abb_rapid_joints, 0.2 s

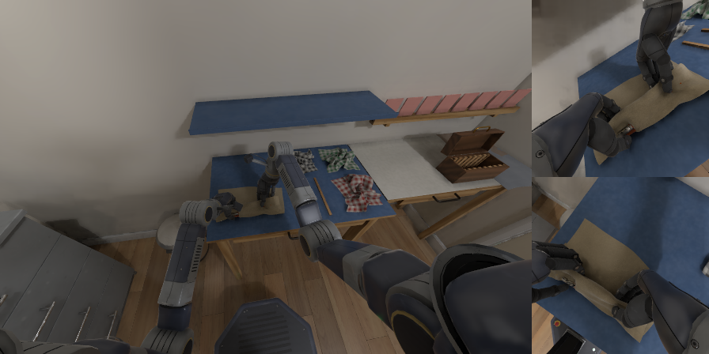R joints -9 44 -2 57 18 -103 16, 504 -53 832, -67 22 -70, 74 13 -66, 6, tips 15 35 124, 21 57 125, 4 56 125, -13 65 121, -28 53 109. L joints -12 9 -3 100 6 -69 11, 487 63 820, -1 -22 -98, -99 12 -2, 32, tips 15 -23 124, 21 -70 125, 4 -70 125, -13 -71 121, -28 -73 109. Torso joints 584. Base. Head -9 49. Camera 111 -11 1443, 65 -10 -75, -15 -99 0
T_ROB_R: MoveAbsJ [-8.7,43.7,-2.2,57.4,17.6,-103.2,16.4], vmax, fine, tool0;
T_ROB_R: g_MoveTo 6.3;
T_ROB_R: Set_thumb [15.0,35.2,124.0];
T_ROB_R: Set_index [21.5,57.2,125.2];
T_ROB_R: Set_middle [4.0,55.8,124.8];
T_ROB_R: Set_ring [-12.8,64.6,121.5];
T_ROB_R: Set_little [-27.5,53.1,109.0];
T_ROB_L: MoveAbsJ [-11.7,8.7,-2.5,99.6,6.2,-68.7,11.3], vmax, fine, tool0;
T_ROB_L: g_MoveTo 32.0;
T_ROB_L: Set_thumb [15.0,-23.3,124.3];
T_ROB_L: Set_index [20.7,-70.4,125.4];
T_ROB_L: Set_middle [4.0,-70.3,125.4];
T_ROB_L: Set_ring [-12.7,-71.0,121.5];
T_ROB_L: Set_little [-27.8,-72.5,109.1];
Set_torso [584.0];
Set_base [0.0,0.0,0.0];
Set_head [-8.5,48.7];

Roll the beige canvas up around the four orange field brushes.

T_ROB_R: MoveAbsJ [-8.6,44.3,-2.2,56.6,17.6,-102.9,16.2], vmax, fine, tool0;
T_ROB_R: g_MoveTo 5.4;
T_ROB_R: Set_thumb [15.1,35.4,123.9];
T_ROB_R: Set_index [21.4,56.8,125.0];
T_ROB_R: Set_middle [4.1,55.3,124.0];
T_ROB_R: Set_ring [-12.9,64.8,121.5];
T_ROB_R: Set_little [-27.4,53.1,109.0];
T_ROB_L: MoveAbsJ [-11.7,8.7,-2.5,99.6,6.2,-68.7,11.2], vmax, fine, tool0;
T_ROB_L: g_MoveTo 31.7;
T_ROB_L: Set_thumb [15.1,-23.5,124.7];
T_ROB_L: Set_middle [4.0,-70.2,125.5];
T_ROB_L: Set_ring [-12.7,-71.4,121.4];
T_ROB_L: Set_little [-27.7,-72.7,109.1];
Set_base [0.1,0.1,0.0];
Set_head [-8.6,48.7];
